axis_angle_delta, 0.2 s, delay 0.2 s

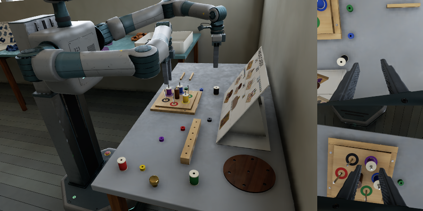R 461 180 112, 0 0 -100, 0 100 0, 42. L 685 367 140, 0 0 -100, -12 99 0, 52. Base. Camera 810 -837 583, -33 80 -50, 94 33 -10

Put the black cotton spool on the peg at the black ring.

right position: -0.1 -7.5 2.1; rotation: -0.56 0.80 -0.21 0.2; gripper: 4.7
left position: 1.6 -8.8 -4.0; rotation: 0.02 0.00 -1.00 6.4
base: 0.0 0.0 0.0
